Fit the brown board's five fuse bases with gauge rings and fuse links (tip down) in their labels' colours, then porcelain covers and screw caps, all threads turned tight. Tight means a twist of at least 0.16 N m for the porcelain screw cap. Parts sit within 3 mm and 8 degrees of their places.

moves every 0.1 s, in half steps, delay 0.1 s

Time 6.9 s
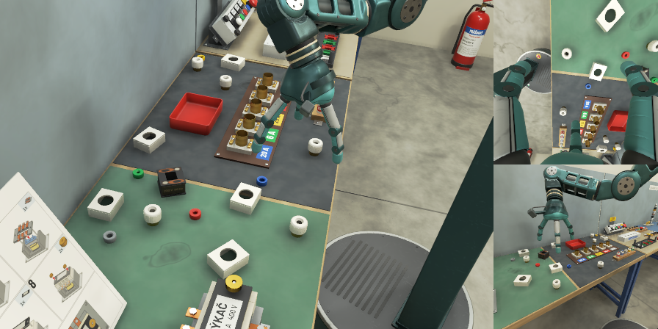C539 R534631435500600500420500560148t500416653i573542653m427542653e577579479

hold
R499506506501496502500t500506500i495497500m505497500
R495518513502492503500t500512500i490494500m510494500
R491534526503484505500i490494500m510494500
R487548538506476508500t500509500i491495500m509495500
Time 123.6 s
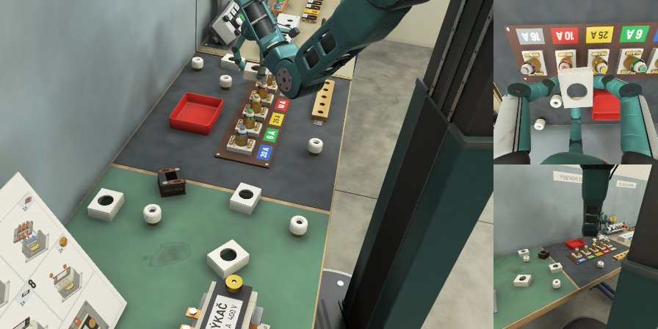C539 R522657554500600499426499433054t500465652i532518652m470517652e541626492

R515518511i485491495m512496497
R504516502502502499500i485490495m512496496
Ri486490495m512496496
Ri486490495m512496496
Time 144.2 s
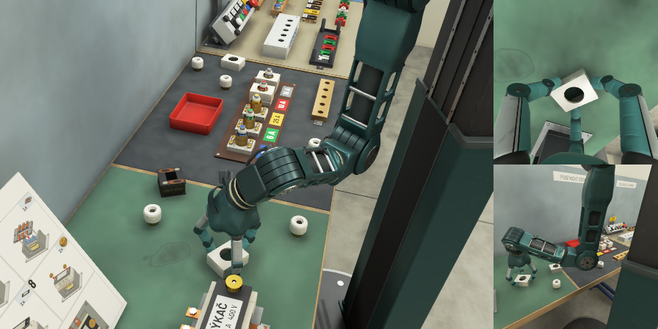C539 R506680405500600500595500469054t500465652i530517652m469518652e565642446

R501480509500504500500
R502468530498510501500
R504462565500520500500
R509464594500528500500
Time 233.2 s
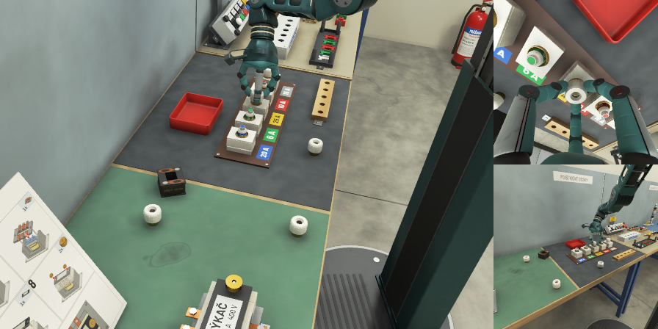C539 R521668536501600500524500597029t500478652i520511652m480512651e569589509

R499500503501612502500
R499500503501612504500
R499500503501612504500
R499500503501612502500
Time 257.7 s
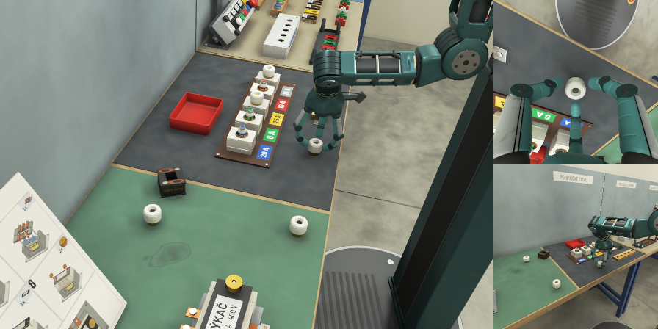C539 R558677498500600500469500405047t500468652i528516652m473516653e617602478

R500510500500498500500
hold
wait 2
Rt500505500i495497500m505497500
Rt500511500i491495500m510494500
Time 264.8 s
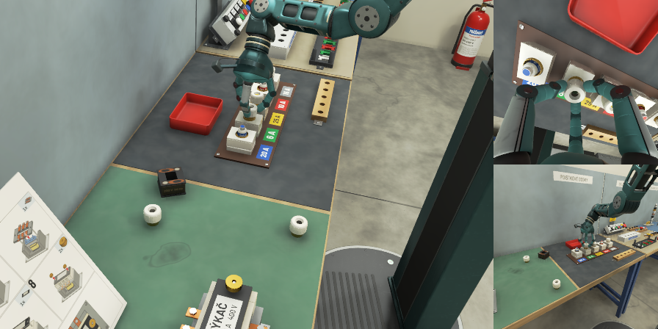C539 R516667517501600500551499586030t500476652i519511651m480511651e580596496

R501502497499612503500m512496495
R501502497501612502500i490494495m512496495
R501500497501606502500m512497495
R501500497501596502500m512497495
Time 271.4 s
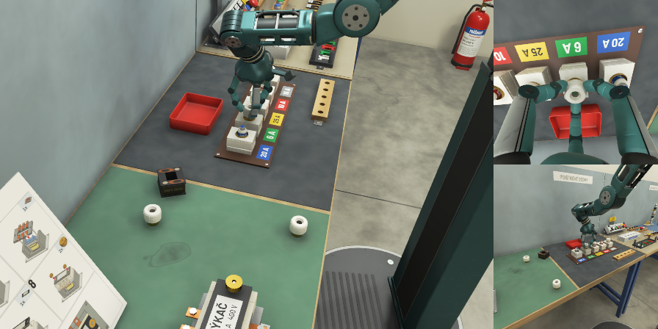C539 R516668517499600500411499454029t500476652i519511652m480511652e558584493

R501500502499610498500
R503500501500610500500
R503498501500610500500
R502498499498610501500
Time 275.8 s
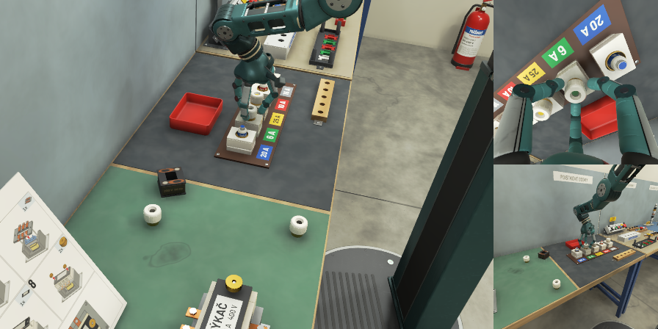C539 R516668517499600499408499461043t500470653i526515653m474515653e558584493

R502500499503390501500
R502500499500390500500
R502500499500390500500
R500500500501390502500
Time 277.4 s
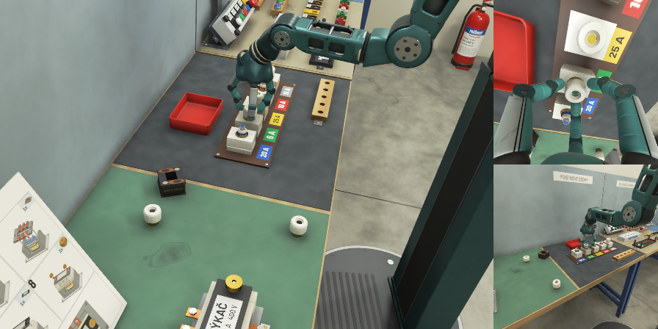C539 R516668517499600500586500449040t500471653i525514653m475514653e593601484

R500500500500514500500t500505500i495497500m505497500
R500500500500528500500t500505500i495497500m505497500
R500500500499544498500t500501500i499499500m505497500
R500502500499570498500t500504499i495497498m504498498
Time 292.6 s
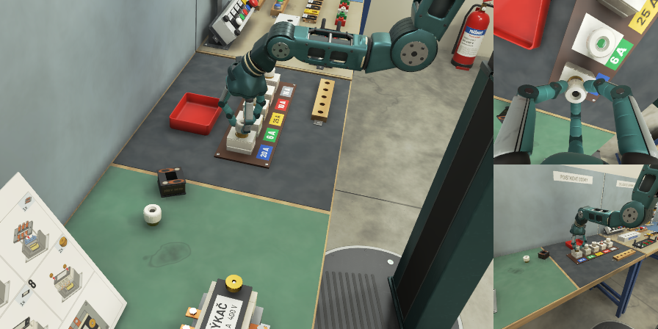C539 R511667497500600500594500465029t500477651i520511651m480512651e592601481

R500502500499568498500
R500502500500590500500
R500502500500602500500
R500502500500608500500
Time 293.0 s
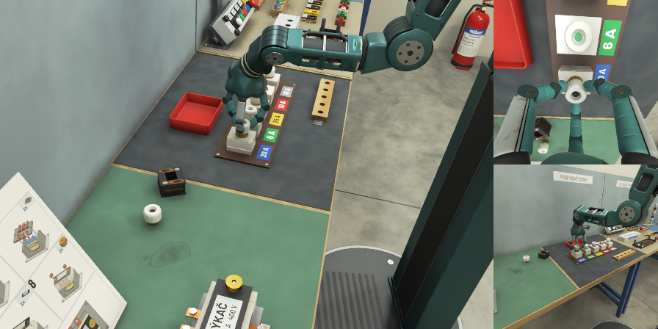C539 R511667497500600500561500421029t500477651i520511651m480512651e586599479

R498502501500610500500
R497502499500610500500
R497502499499610498500
R498502501499610498500
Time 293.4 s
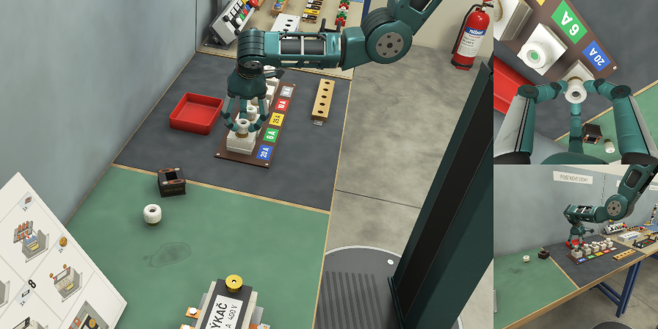C539 R511667497499600500483500401029t500477651i520511651m480512651e571594479

R498502501499610498500
R498502501499612498500
R498502501500612500500
R498502501498612501500
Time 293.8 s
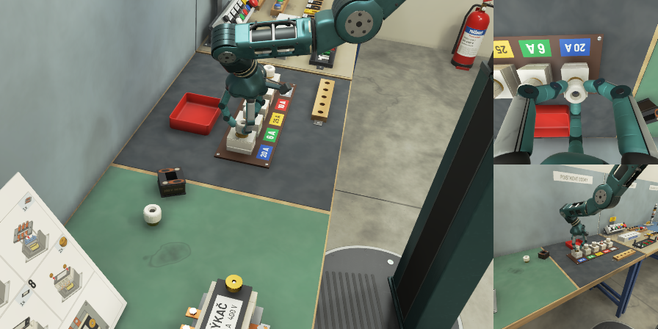C539 R511667497500600501416500446029t500477651i520511651m480512651e556584483

R498502501498612501500
R498502501497612499500
R498502501498612501500
R498502501498610501500
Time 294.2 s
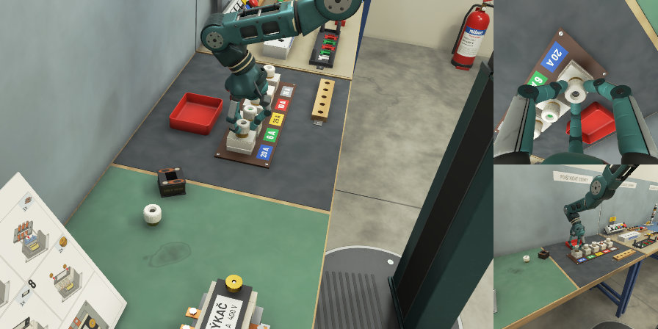C539 R511667497501600501404501526029t500477651i520511651m480512651e552580491

R498502501498612504500
R498502501498612504500
R498502501499612503500
R498502501499612503500
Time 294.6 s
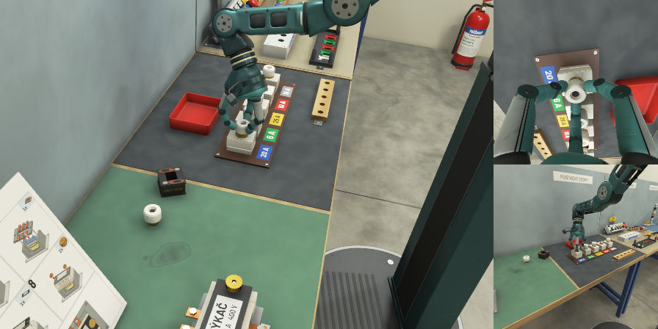C539 R511667497501600501454500589029t500477651i520511651m480512651e563588494

R498502501499614503500
R498502501499614503500
R500502500499612503500
R501502502499612503500
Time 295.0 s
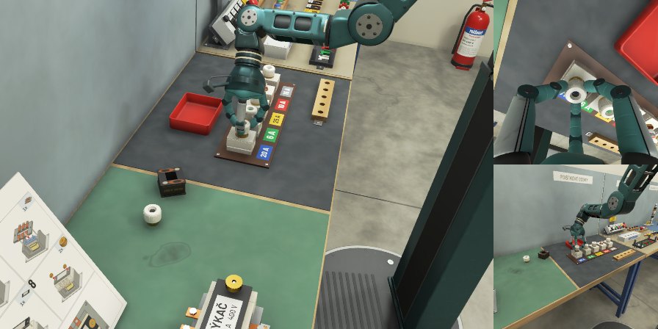C539 R511667497502600500535499594029t500477651i520511651m480512651e578596490

R500502500499612503500i487494494m511494495
R500502500502612503500i487494494
R500502500502604503500i487494495
R500502500501596502500i487494495
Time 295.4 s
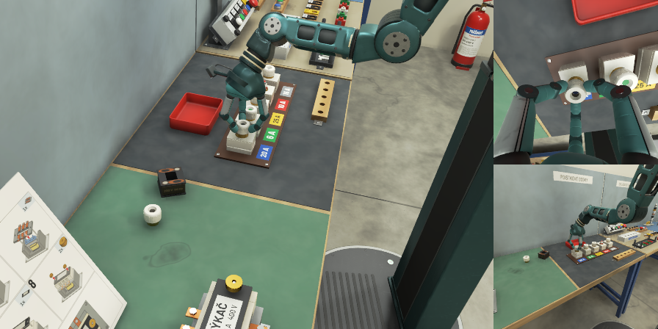C539 R511667497501600500593499537029t500477651i520511651m480512651e590600484

R500502500501576502500i487494495
R498502501502540503500i487494494
Ri487494494
R500500500501502502500i487494494
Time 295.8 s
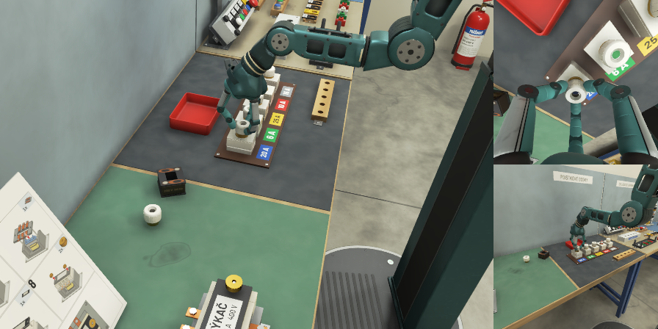C539 R511668497501600500600499494029t500477651i520511651m480512651e592601482

Ri487494494
Ri487494494
Rt500505498i492496497m507496498
Rt500501500i499499500m501499500
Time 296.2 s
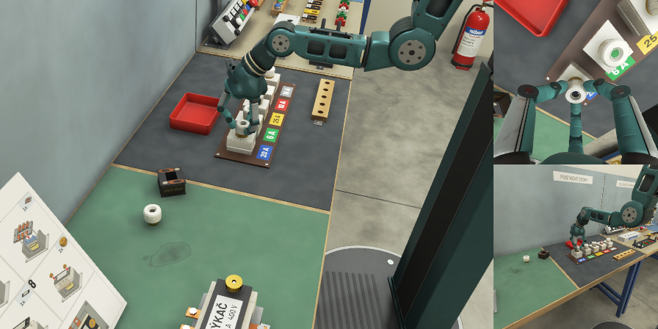C539 R511667497500600500600500494029t500477651i520511651m480512651e592601482

R498502501500490500500t500499500i501500500m499500500
R498502501500474500500t500498500i501501500m499501500
R500502500500452500500t500498500i502501500m498501500
R500500500500428500500t500498500i502501500
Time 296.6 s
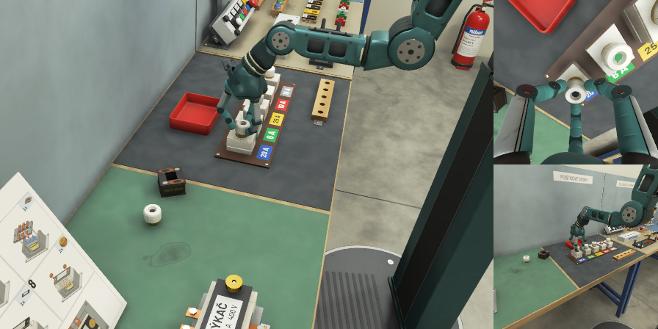C539 R511668497501600500599499514034t500474652i522512652m478513652e592601483

R498500501498410501500t500498500m498501500
R497498502498398501500
R497498502500392500500i502501500m498501500
R497500502500390500500t500499500i502501500
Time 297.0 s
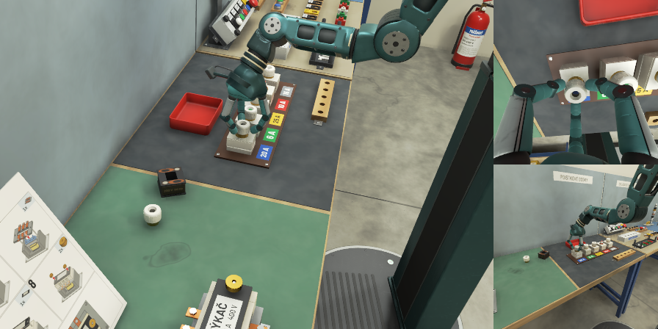C539 R511668497500600500564500577038t500472652i523513652m476514652e583598488

R498500501500390500500t500499500i502501500m498501500
R498500501500390500500
R500498500499390498500t500499500i501501500
R500498500499390498500
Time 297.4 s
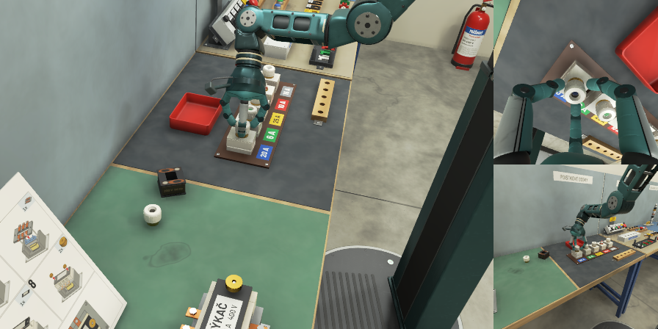C539 R511668498500600500486500599042t500471652i525514652m475515652e568591493

R499500498500390500500
R499500498500390500500
R499498498500390500500
R499498498500390500500
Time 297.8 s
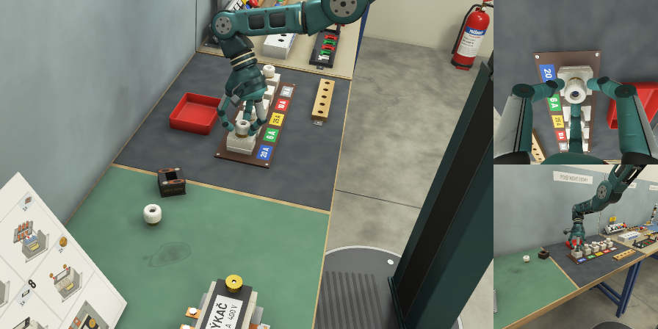C539 R511668498499600500417499556042t500471652i526515652m474515652e554581492

R499500498500390500500
R500500500502390499500
R500500500502390499500
R502500499500390500500
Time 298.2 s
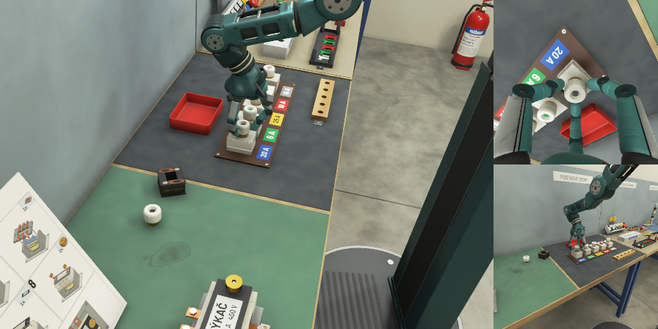C539 R511668498500600500403500476042t500471652i526515652m474515652e553581486

R502500499500390500500
R502500499500390500500
R502500499500390500500
R502500499501390502500
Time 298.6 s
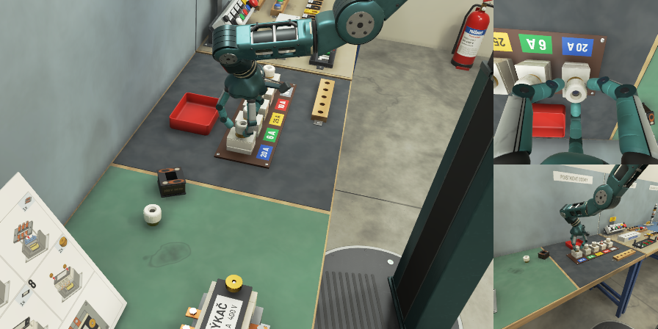C539 R511668497500600499452499412042t500471652i526515652m474515652e565591480

R502500499501390502500
R503500501501390502500
R503500501500392500500
R503502501500392500500
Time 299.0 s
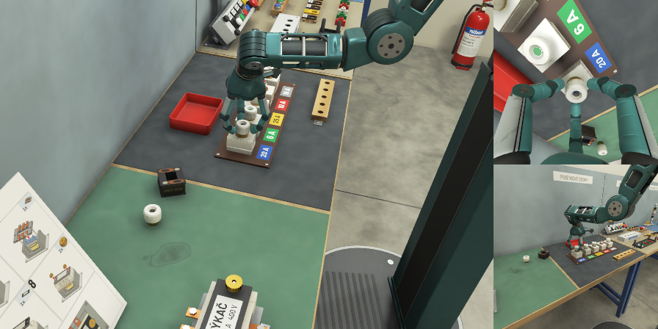C539 R511668497501600499533499406042t500471652i526515652m474515652e581598479

R500500500501392502500
R500500500501398502500
R501500502500406500500
R499500503498432501500
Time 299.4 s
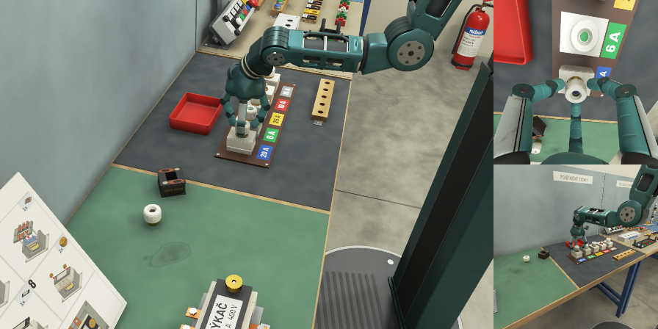C539 R511668497501600500589499455042t500471652i526515652m474515652e591601481

R498500501499468503500
hold
hold
R500500500
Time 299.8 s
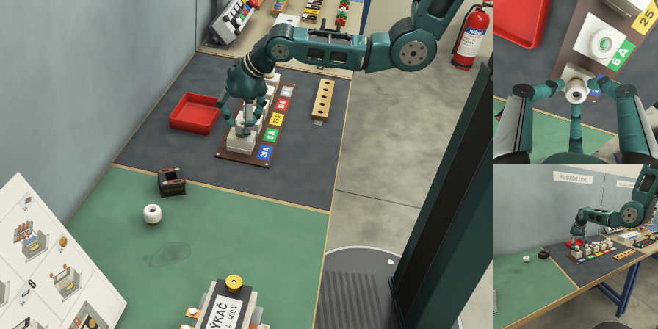C539 R511668497500600500595500468042t500471652i526515652m474515652e592601481

Rt500504501i497498501m503498501
R501500502500502500500
R501500502500506500500t500504500i496498500m504498500
R500500500500510500500t500506500i495497500m505497500
R499500498500516500500t500506500i495497500m505497500
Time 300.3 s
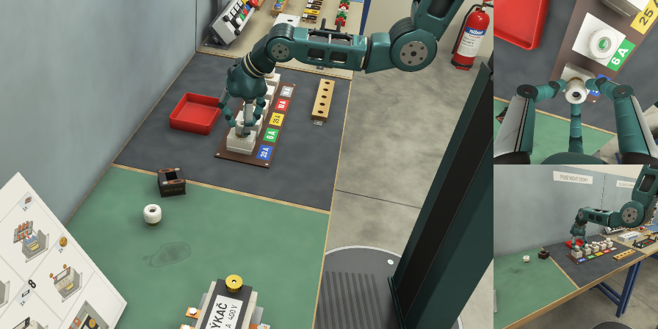C539 R511668498500600500594500465035t500475653i522513653m477513653e592601481

R500500500500524500500t500501500i498499500m501500500
R502502499501546497500t500504498i493496497m507496497
R502502499501574497500t500509495i487492493m513493493
R500500500500594500500t500512494i485492492m515491492
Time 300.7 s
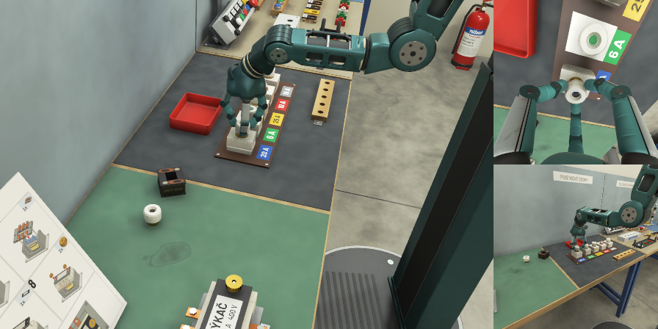C539 R511668497501600500580499441031t500476653i520512653m479512653e589600480

R497500499500606500500t500513494
R497500499500610500500i485491492m515491492
R498498501500612500500
R498498501500610500500
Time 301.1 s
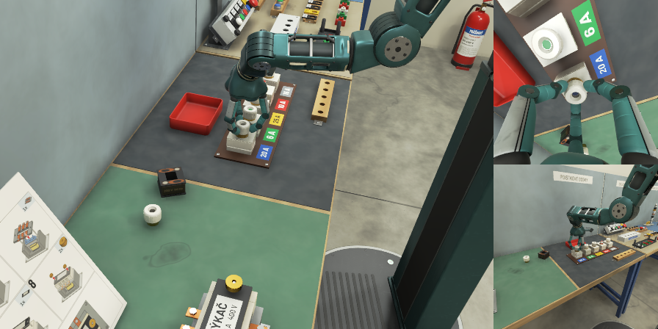C539 R511668497500600499514499401029t500477652i519511652m480512652e576596479

R497498499502610499500
R498498501500610500500
R498498501500610500500
R498498501499612498500
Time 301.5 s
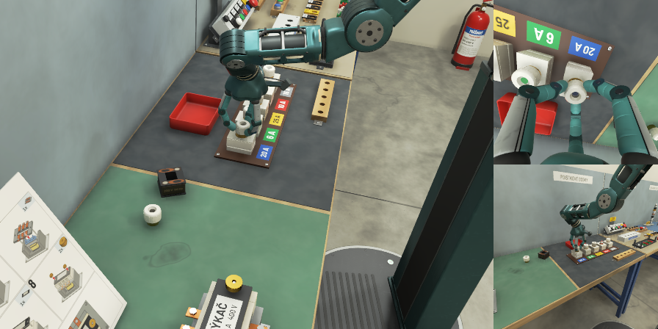C539 R511668497499600500437500423029t500477652i519511652m480512652e561588481

R498498501497612499500
R498498501498612501500
R498498501498612501500
R498498501498610501500
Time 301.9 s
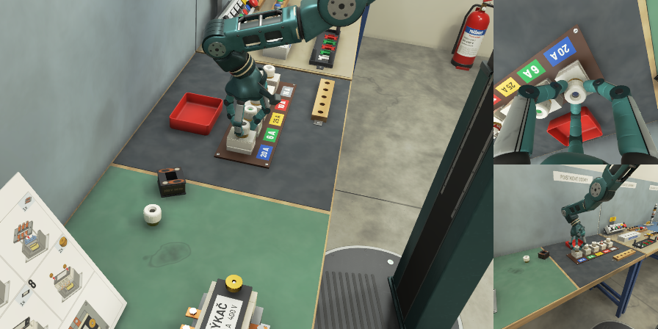C539 R511668497500600501400500495029t500477652i519511652m480512652e551579488

R498498501498612501500
R499498503498612501500
R499498503497612502500
R498500501498612504500
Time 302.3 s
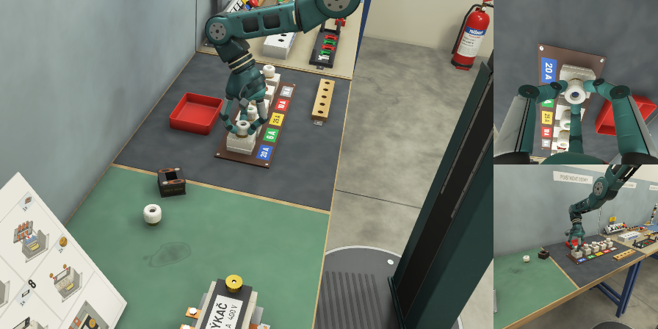C539 R511668497501600501429500571029t500477652i520511652m480511652e557583494

R500498500499612503500i486490493m514491493
R500498500499612503500i486490493m514491493
R498500501499612503500i486490493m514491493
R500498500499612503500i486490492m514491493
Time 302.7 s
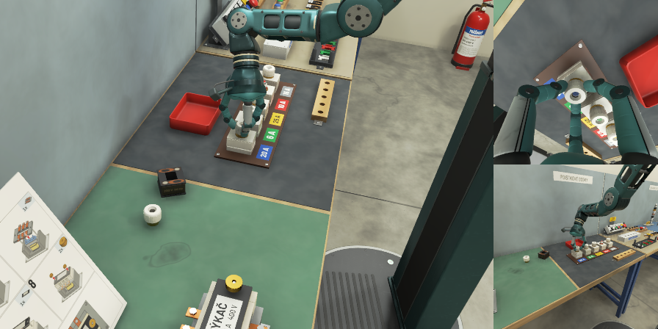C539 R511669497501600501504499600029t500477652i519511652m480511652e572593492

R500498500499614503500i486490493m514490493
R500498500499614503500i486490492m514490493
R500498500501612504500i486490493m514490493
R500498500501608504500i486490493m514490493
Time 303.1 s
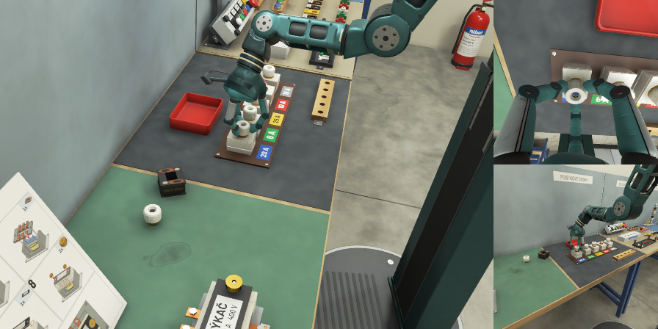C539 R511669498502600500577499563029t500477652i519511652m480511652e586599486

R500498500502600503500i486490493m514490493
R500498500501590502500i486490493m514490493
R500498500501560504500i486490493m514490493
R498498501501524504500i487490493m514490493
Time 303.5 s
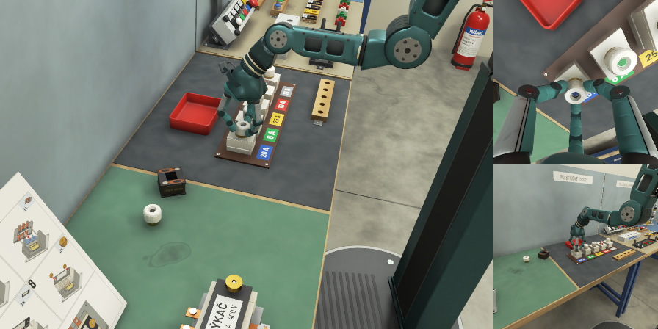C539 R511669497501600499600499499029t500477652i519511652m480512652e592601482

Ri486490493m514490493
Ri487490493m514490493
Ri487490493m514490493
Ri487489493m514490493
Ri487489493m514489493
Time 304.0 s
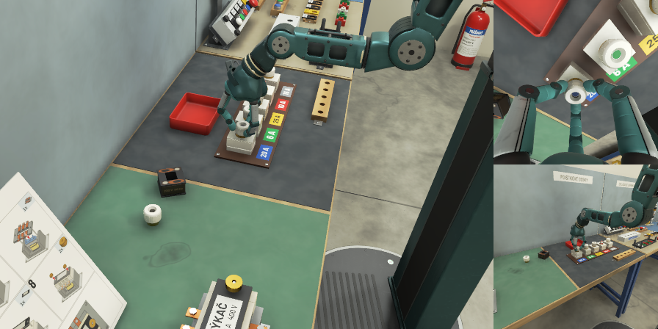C539 R511669498500600500600500494029t500477652i519511652m480512652e592601482

R498496501i487489493m514489493
Ri487489493m514489493
Rt500513494i487489492m514489492
Ri487489492m514489492
Ri487489493m514489493
Rt500508497i492493496m508493496
R498496501500498500500t500501500i499499500m502499500
R498496501500490500500t500499500i501500500m499500500
R498496501500474500500t500498500i501501500m499501500
R500498500500454500500t500498499i501501499m499501499
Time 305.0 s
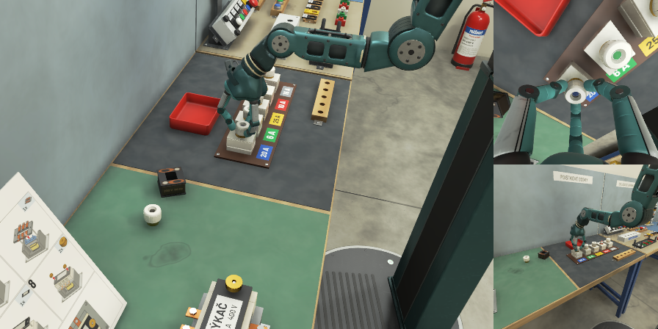C539 R511668498500600500600500500033t500476652i521512653m478513653e592601483

R500502500500428500500t500497500i502501499m499501499
R500502500500410500500t500497500i503502499m498501499
R500500500500400500500
R498500501500392500500t500498500i502501500m498501500
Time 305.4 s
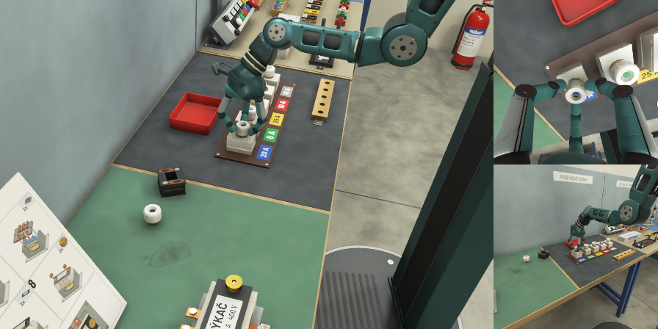C539 R511668498500600500584500554038t500473652i523513652m476514652e586599486

R498500501500390500500i502501500
R498500501499390498500i501501501
R500500500499390498500t500499501
R500500500500390500500
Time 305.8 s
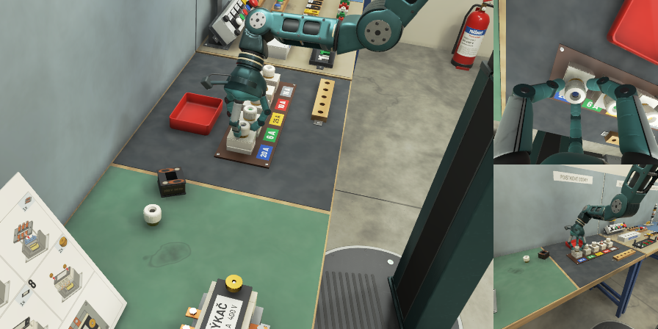C539 R511668498500600500518500598041t500471652i525515652m475514652e571593492

R500500500500390500500t500499500
R500498500499390498500
R500498500499390498500
R499500498500390500500
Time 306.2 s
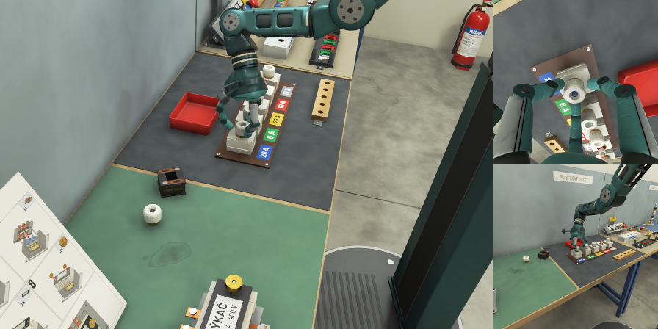C539 R511668498500600500439500579042t500470652i526515652m475515652e556582494

R499500498500390500500
R499498498500390500500
R499498498500390500500
R502500499502390499500
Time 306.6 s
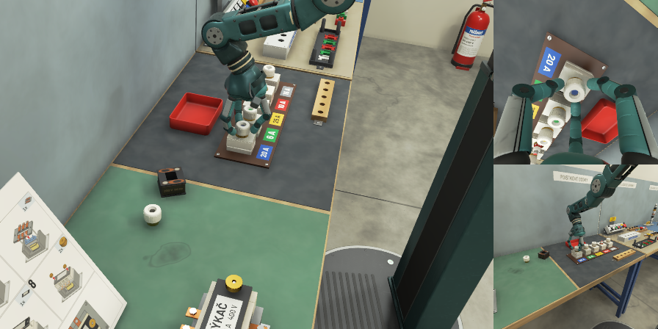C539 R511668498500600499400500508042t500470652i526515652m475515652e550578488

R502500499502390499500
R502500499500390500500
R500500500501390502500
R503500501501390502500
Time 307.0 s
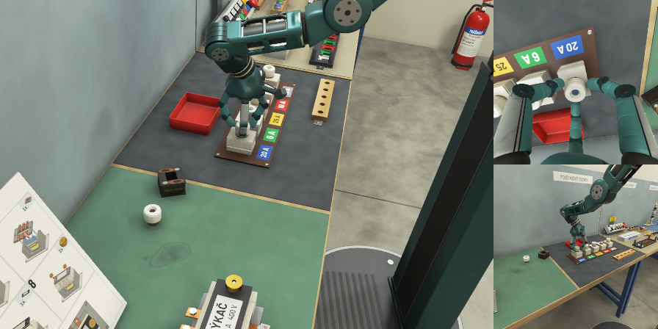C539 R511668498500600499428500431042t500470652i526515652m475515652e561588481

R502500499500390500500
R502500499500390500500
R502500499500390500500
R503502501500390500500
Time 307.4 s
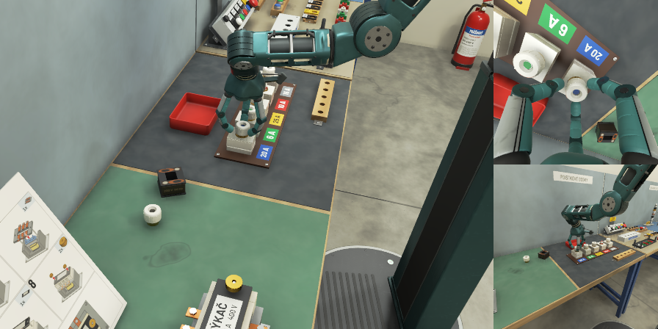C539 R511668497501600499502499400042t500470652i526515652m475515652e577596479

R501502502501390502500
R501500502499392503500
R502500499498400501500
R500500500500408500500
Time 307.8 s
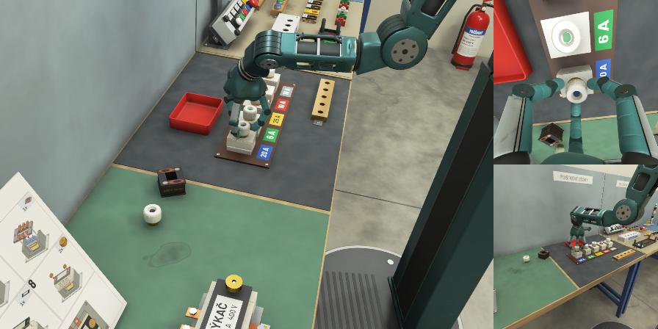C539 R511668497501600500575499434042t500470652i526515652m475515652e589600480

R499500503501432502500
R499500503501468502500
hold
hold
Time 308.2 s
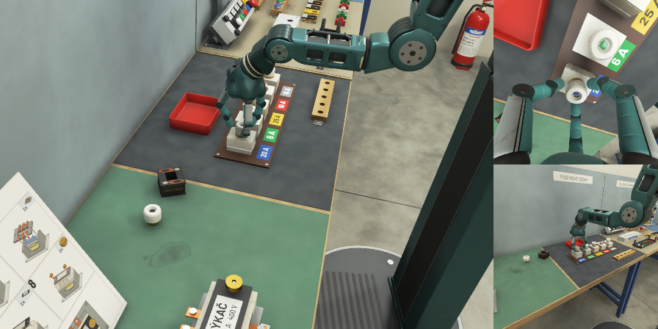C539 R511668498500600500595500468042t500470652i526515652m475515652e592601481

hold
hold
R503502501
R504504499
R502502499
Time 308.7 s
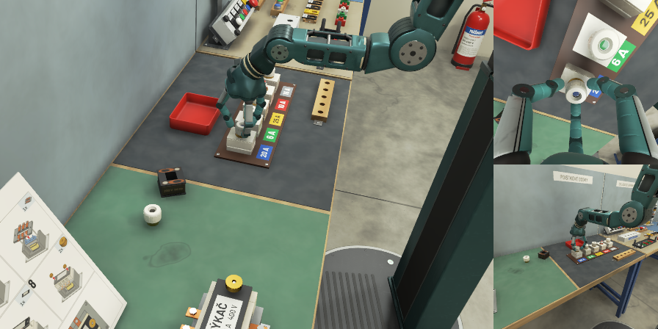C539 R511669498500600500595500468042t500470652i526515652m475515652e592601481

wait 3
Rt500504500i496497500m503498500
R500500500500502500500
R500500500500508500500t500504500i496497500m503498500
R500500500500512500500t500504500i495497500m503498500
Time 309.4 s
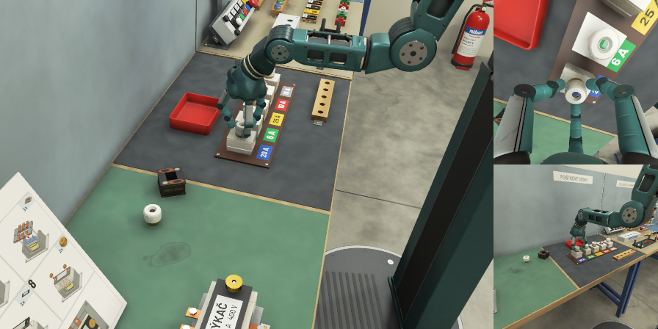C539 R511669498500600500594500466036t500473652i522513653m477513652e592601481

R500500500500516500500t500504500m504498500
R500500500500524500500t500502500i499500500m499500500
R502500499499550498500t500504499i494496497m506497498
R500502500500578500500t500509496i487493493m512493494
